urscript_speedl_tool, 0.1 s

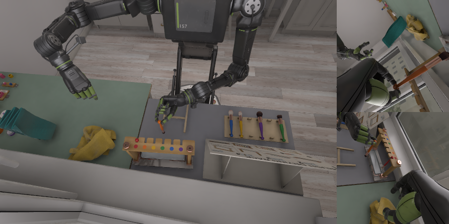R -364 579 425, 0 100 -1, 64 -1 -77, 22, tips 15 21 124, 15 72 125, 7 44 74, -10 40 66, -21 39 60. L -89 662 332, -42 0 -91, 91 0 -42, 2, tips 15 -35 125, 16 -60 125, 7 -45 63, -10 -43 56, -22 -41 51. Base. Camera 871, -7 87 49, 100 8 0

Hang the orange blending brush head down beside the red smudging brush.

speedl(in_tool([0.000, 0.000, 0.000, 0.00, 0.00, 0.00]), a=5) # right
rq_move(197) # right
set_thumb([0.000, 0.000, 0.000]) # right
set_index([0.000, 0.000, 0.000]) # right
set_middle([0.000, 0.000, 0.000]) # right
set_ring([0.000, 0.000, 0.000]) # right
set_little([0.000, 0.000, 0.000]) # right
speedl(in_tool([-0.009, -0.112, 0.117, 0.05, -0.05, 0.04]), a=5) # left
rq_move(255) # left
set_thumb([0.000, 0.000, 0.000]) # left
set_index([0.000, 0.000, 0.000]) # left
set_middle([0.000, 0.000, 0.000]) # left
set_ring([0.000, 0.000, 0.000]) # left
set_little([0.000, 0.000, 0.000]) # left
set_base([0.000, 0.000, 0.00])
